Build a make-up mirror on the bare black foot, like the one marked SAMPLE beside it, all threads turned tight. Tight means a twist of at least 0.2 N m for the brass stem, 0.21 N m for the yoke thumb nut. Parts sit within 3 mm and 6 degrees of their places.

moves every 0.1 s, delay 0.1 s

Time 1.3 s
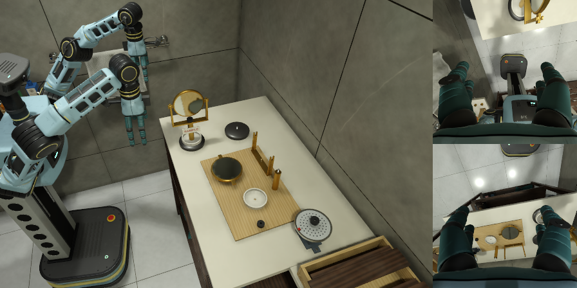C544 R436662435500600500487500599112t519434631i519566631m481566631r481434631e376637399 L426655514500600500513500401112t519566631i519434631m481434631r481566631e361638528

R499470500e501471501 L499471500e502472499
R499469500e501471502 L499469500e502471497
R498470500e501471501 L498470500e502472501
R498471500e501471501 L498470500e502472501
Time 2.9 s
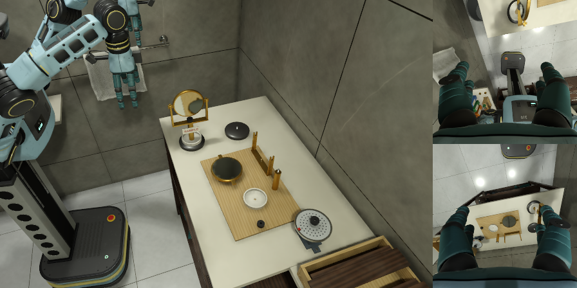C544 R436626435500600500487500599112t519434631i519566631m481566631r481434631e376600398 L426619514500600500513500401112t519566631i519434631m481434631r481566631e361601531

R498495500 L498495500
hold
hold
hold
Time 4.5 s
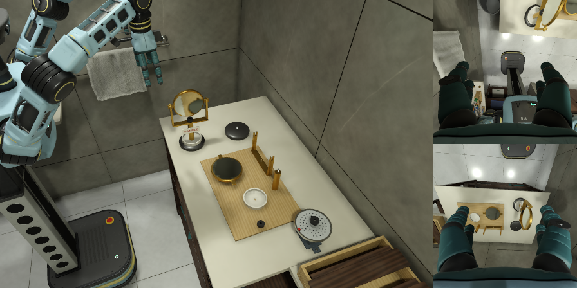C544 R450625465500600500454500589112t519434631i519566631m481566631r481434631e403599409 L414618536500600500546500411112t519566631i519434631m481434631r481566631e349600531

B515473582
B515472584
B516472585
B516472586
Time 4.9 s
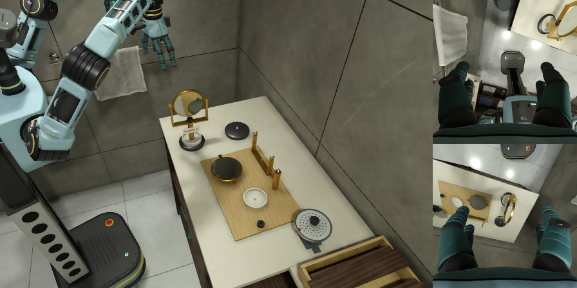C544 R453625489500600500434500575112t519434631i519566631m481566631r481434631e421599423 L401618549500600500566500425112t519566631i519434631m481434631r481566631e339600528

B516473585
B516473583
L498500500 B515474580
B514475576
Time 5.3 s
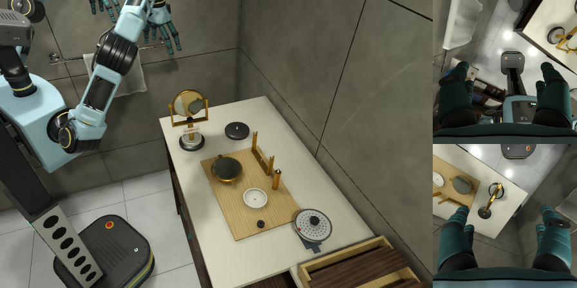C544 R451625510500600500420500560112t519434631i519566631m481566631r481434631e436599441 L388618558500600500580500440112t519566631i519434631m481434631r481566631e330600523

B513477570
B512479564
B510481558
B509484550
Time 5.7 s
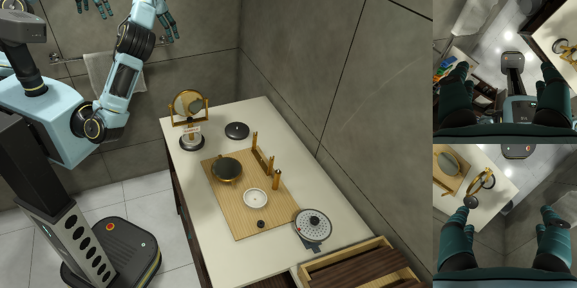C544 R446625528500600500410500544112t519434631i519566631m481566631r481434631e443599457 L375618563500600500590500456112t519566631i519434631m481434631r481566631e324600518

B507486542
B506489533
B504492524
B502495514
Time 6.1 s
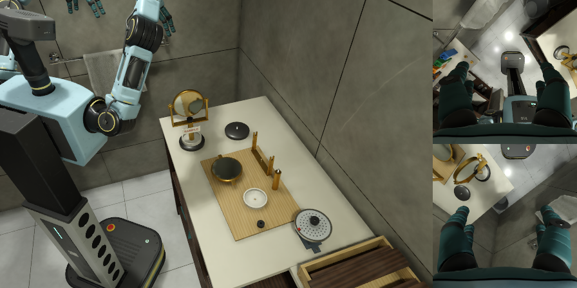C544 R441625538500600500406500534112t519434631i519566631m481566631r481434631e446599466 L367618565500600500594500466112t519566631i519434631m481434631r481566631e322600515

hold
hold
hold
hold
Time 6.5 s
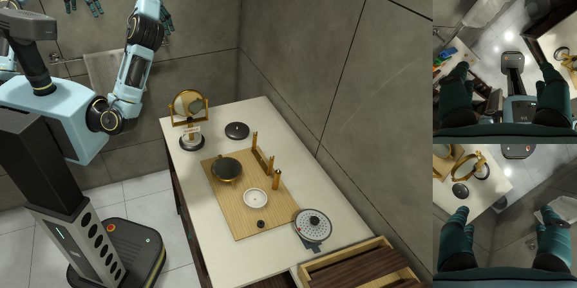C544 R441624537500600500406500533112t519434631i519566631m481566631r481434631e447599467 L366617565500600500594500467112t519566631i519434631m481434631r481566631e321600515

hold
hold
hold
hold
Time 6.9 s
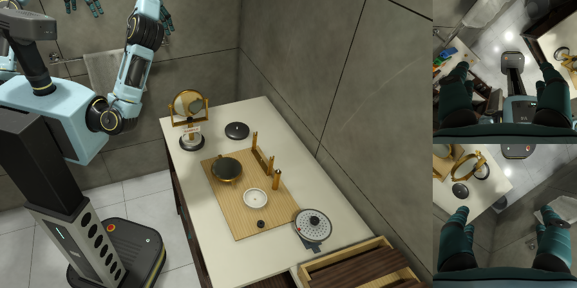C544 R441625538500600500406500533112t519434631i519566631m481566631r481434631e447599467 L366618565500600500594500467112t519566631i519434631m481434631r481566631e322600515

R506507490500496500500t500502500i500498500m500498500r500502500
R514516480500492500500t500505500i500495500m500495500r500505500e529504481
R528528466500488500500e547509464
R539538454500484500500t500504500i500496500m500496500r500504500e561520455
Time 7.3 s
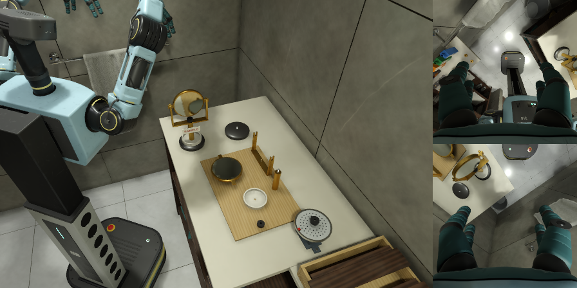C544 R446630532500600500403500526106t519439631i519561631m481561631r481439631e454600462 L366618565500600500594500467112t519566631i519434631m481434631r481566631e322600515

R548544446500478500500t500504500i500496500m500496500r500504500e565529448
R552548443500473500500t500504500i500496500m500496500r500504500e563540447
R554548443500471500500i500496501m500496501r500504501e559550448
R555549444500471500500t500513502i500480503m500480503r500520503
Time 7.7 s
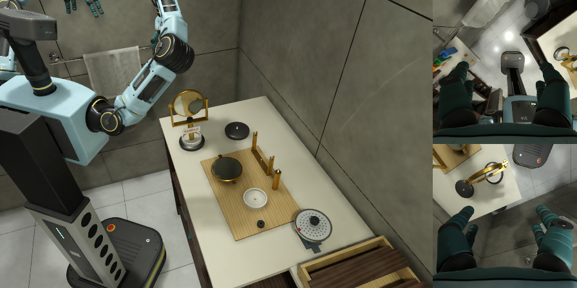C544 R462645515500600501400500498097t519444631i519556632m481556632r481444632e474610445 L366618565500600500594500467112t519566631i519434631m481434631r481566631e322600515

R555549444499472500500t500505501i500493501m500493501r500507501e544565451
R556550444499472500500t500514501i500479501m500479501r500521501e535570452
R557550443499473499500t500494498i500509497m500509497r500491497e525571452
R556548445499474499500e515567454
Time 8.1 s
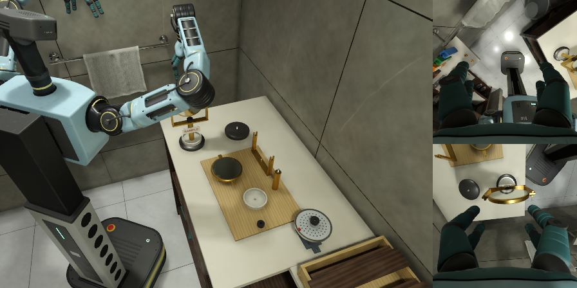C544 R480660498499600501405500469079t519451632i519546633m481546633r481454633e487632428 L367618565500600500594500467112t519566631i519434631m481434631r481566631e322600515

R545539454499479499500
R532529466498484499500
R523520475498489499500
R517515482498491499500i500501500m500501500r500499500
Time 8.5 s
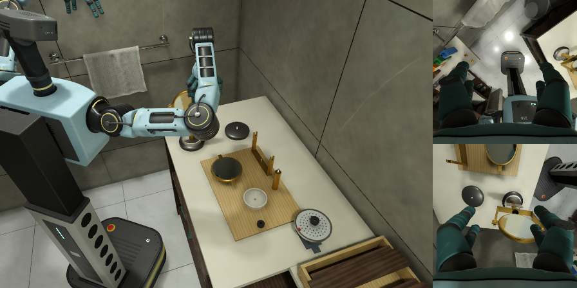C544 R491670487500600501412500452095t519444631i519556631m481556631r481444631e488647418 L366618565500600500594500467112t519566631i519434631m481434631r481566631e322600515

R511510489
hold
hold
hold
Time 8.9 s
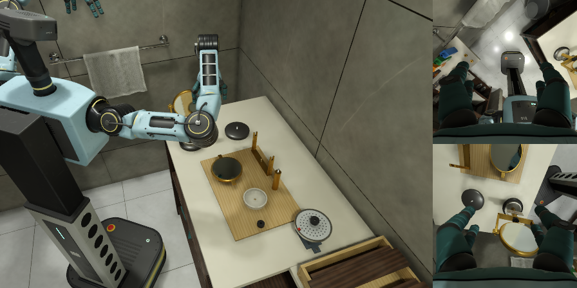C544 R494672485500600500414500449096t519444631i519556631m481556631r481444631e488650416 L366618565500600500594500467112t519566631i519434631m481434631r481566631e322600515

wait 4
R498498499
R497498499
hold
hold
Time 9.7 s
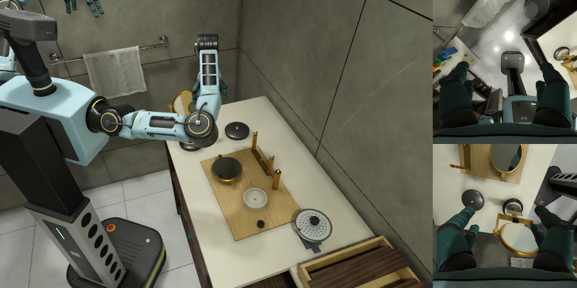C544 R494672485500600500414500449096t519444631i519556631m481556631r481444631e488650417 L366618565500600500594500467112t519566631i519434631m481434631r481566631e322600515

hold
R499501499
R500508496500497500500
R501516492500494500500
R504529487500488500500e496520485 Le502501501
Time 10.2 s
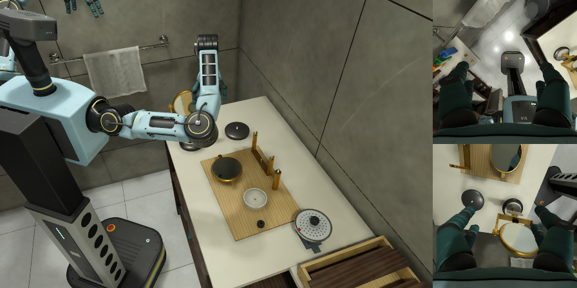C544 R494673485500600500415500448096t519444631i519556631m481556631r481444631e488652416 L366618565500600500594500467112t519566631i519434631m481434631r481566631e322600515

R507545480500482500500e492527477
R512558472500477500500e486531466
R517564464500474499500e480531458
R523561456500471499500e476522455
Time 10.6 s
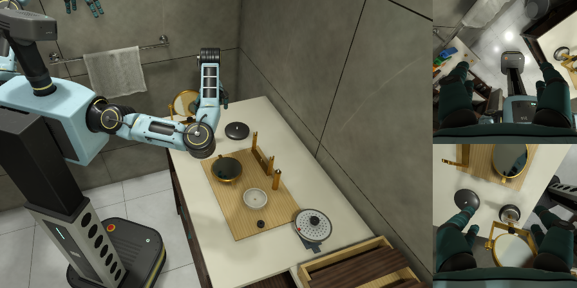C544 R496687479499600500426499433096t519444631i519556631m481556631r481444631e485661407 L366618565500600500594500467112t519566631i519434631m481434631r481566631e322600515

R530553448500467499500e473515455
R535545442500465499500e472505457
R539539438500464499500e471504460
R541536436500465499500e474504468
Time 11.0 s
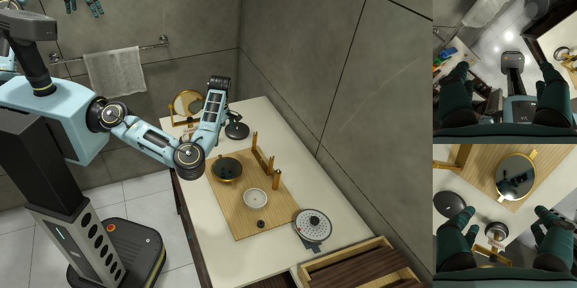C544 R506705463499600500453500412096t519444631i519556631m481556631r481444631e476665393 L366618565500600500594500467112t519566631i519434631m481434631r481566631e322600515

R542535436500465499500e477506475
R542534436500466499500e480505480
R542535436500466499500e484504485
R541535436500466499500e489502490
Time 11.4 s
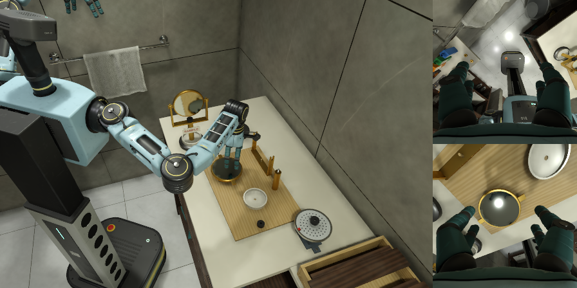C544 R521717441499600501494501400096t519444631i519556631m481556631r481444631e469667385 L366618565500600500594500467112t519566631i519434631m481434631r481566631e322600515

R540534438499467499500e495500495
R536530444499470499500e499500499
R529525454500476499500e502502502
R521517468500482499500
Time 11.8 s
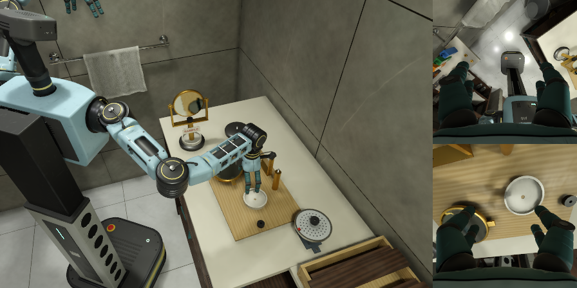C544 R532726425499600500524500403096t519444631i519556631m481556631r481444631e468667384 L366618565500600500594500467112t519566631i519434631m481434631r481566631e322601515

R511509482
R505503492
hold
hold
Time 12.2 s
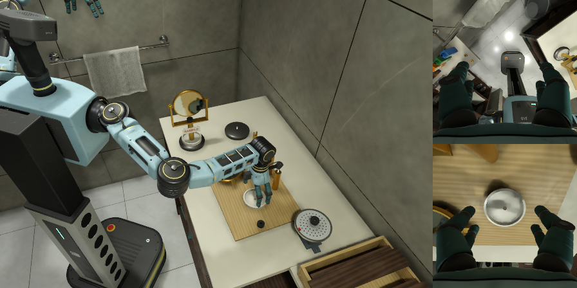C544 R537730419500600500535500406096t519444631i519556631m481556631r481444631e468667385 L366618565500600500594500467112t519566631i519434631m481434631r481566631e322600515

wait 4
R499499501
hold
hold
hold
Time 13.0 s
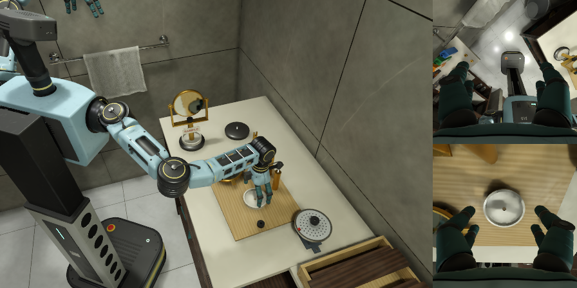C544 R537730419500600500535500406096t519444631i519556631m481556631r481444631e468667385 L366618565500600500594500467112t519566631i519434631m481434631r481566631e322600515

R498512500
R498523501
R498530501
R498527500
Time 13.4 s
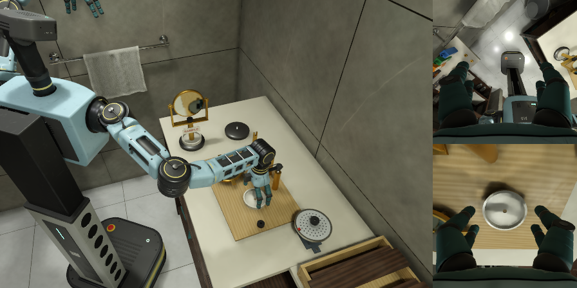C544 R537735419500600500535500406096t519444631i519556631m481556631r481444631e469667385 L366618565500600500594500467112t519566631i519434631m481434631r481566631e322600515

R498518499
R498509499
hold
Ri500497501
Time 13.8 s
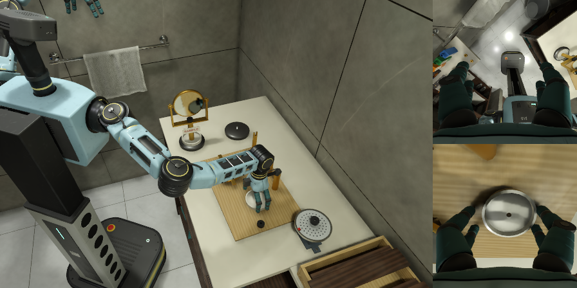C544 R536740419500600500535500406098t519444631i519558630m481556631r481444631e469668386 L366618565500600500594500467112t519566631i519434631m481434631r481566631e322600515

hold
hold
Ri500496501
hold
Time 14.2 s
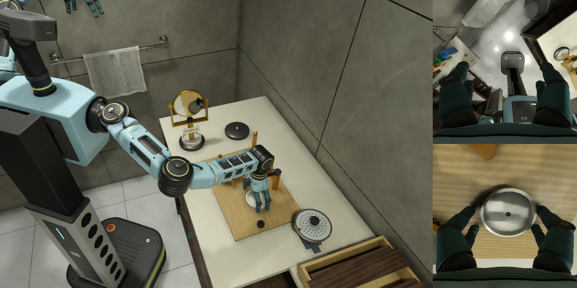C544 R536740419500600500535500406097t519444631i519557631m481556631r481444631e469668386 L366618565500600500594500467112t519566631i519434631m481434631r481566631e322600515

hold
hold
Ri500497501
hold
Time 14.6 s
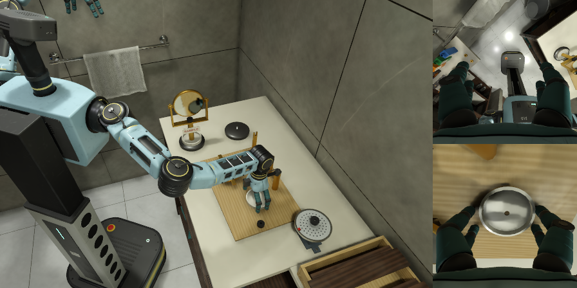C544 R536740419500600500535500406095t519444631i519555631m481556631r481444631e469668386 L366618565500600500594500467112t519566631i519434631m481434631r481566631e322600515

hold
R499490499e500502500
R499480499e498500498
R499472499i500499500e498497497
R498470500i500501499e498496497
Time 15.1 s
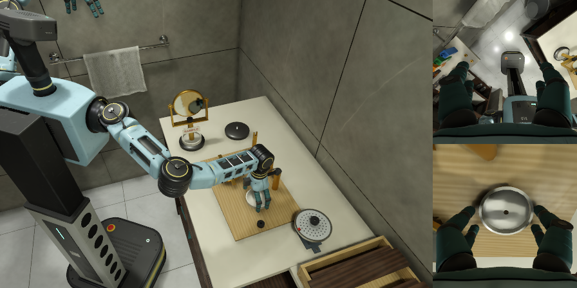C544 R537737419500600500535500406094t519444631i519554632m481556631r481444631e469668385 L367618565500600500594500467112t519566631i519434631m481434631r481566631e322600515

R498477500i500502499
hold
hold
hold
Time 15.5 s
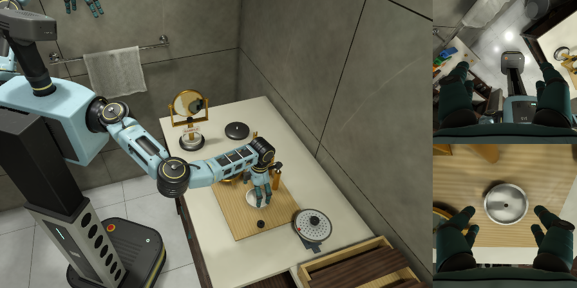C544 R536730419500600500535500406095t519444631i519556631m481556631r481444631e468667385 L366618565500600500594500467112t519566631i519434631m481434631r481566631e322600515

hold
R499499499
hold
hold
R499499499
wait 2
R504510499
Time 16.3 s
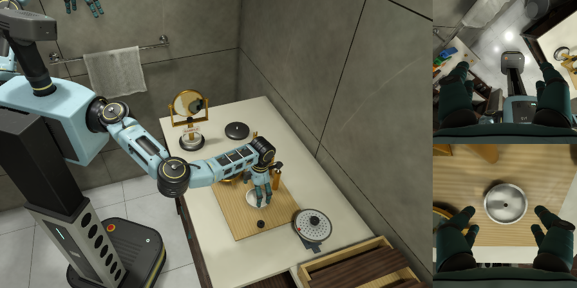C544 R536730419500600500535500406095t519444631i519556631m481556631r481444631e468667385 L366618565500600500594500467112t519566631i519434631m481434631r481566631e322600515

R508521500
R508527500
R505526500
R501518499
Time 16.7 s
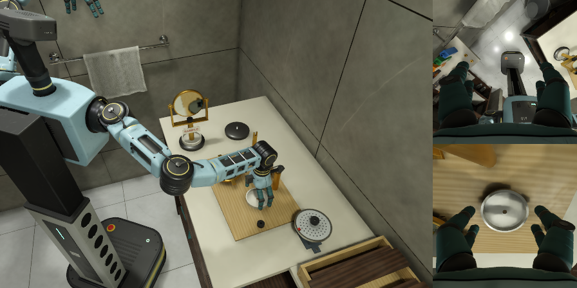C544 R539737419500600500535500406095t519444631i519556631m481556631r481444631e471667387 L367618565500600500594500467112t519566631i519434631m481434631r481566631e322600515

hold
R498503499
hold
hold
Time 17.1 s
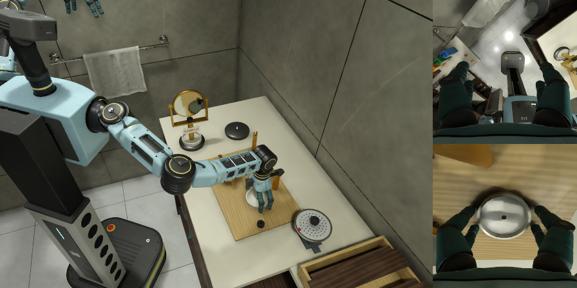C544 R539740419500600500535500406095t519444631i519556631m481556631r481444631e471667388 L366618565500600500594500467112t519566631i519434631m481434631r481566631e322600515

hold
Rt500507500i500493500m500494500r500506500
Rt500513500i500487500m500487500r500513500
hold
Rt500506501i500490501m500490501r500510501
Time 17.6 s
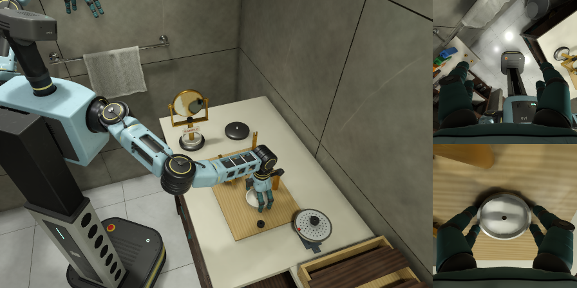C544 R539740419500600500535500406080t519453631i519549631m481549631r481451631e471667388 L366618565500600500594500467112t519566631i519434631m481434631r481566631e322600515

Rt500513500i500478500m500477500r500522500
Rt500523499i500463496m500463496r500536496
Rt500525498i500462495m500461495r500538495
hold
hold
Ri500463494r500538494
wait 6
R498497500
R498487501e497502498
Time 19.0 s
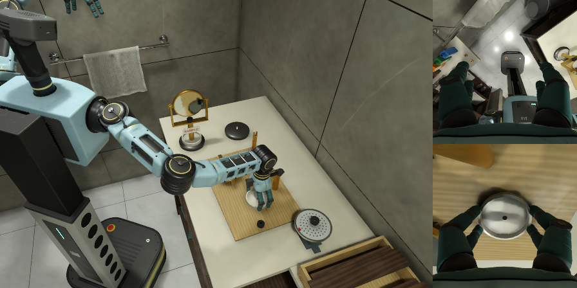C544 R539740419500600500535500406076t519454631i519546631m481547631r481453631e471667388 L366618565500600500594500467112t519566631i519434631m481434631r481566631e322600515

R495475505500499500500
R487465519500496500500
R478460534500492500500
R469459551500488500500e501496500
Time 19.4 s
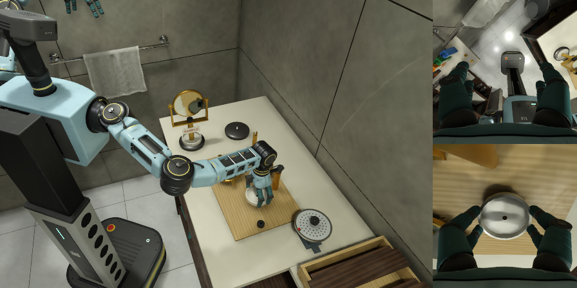C544 R537733422500600500537500407076t519454631i519546631m481547631r481453631e470667386 L367618565500600500594500467112t519566631i519434631m481434631r481566631e322600515

R463461562500485500500
R462466572500483500500
R464471578500483501500
R469480583500482501500e530489535
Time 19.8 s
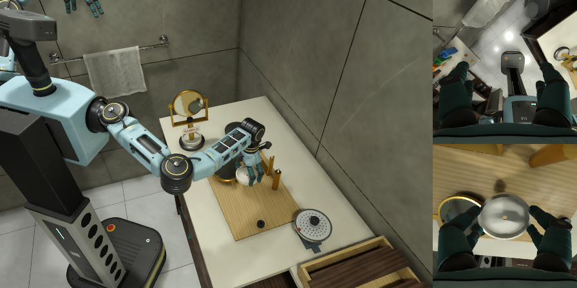C544 R526720445501600500553499415076t519454631i519546631m481547631r481453631e473664389 L366618565500600500594500467112t519566631i519434631m481434631r481566631e322600515

R475487586501482501500
R481493589501482501500
R486497590501483501500
R491502591501483500500
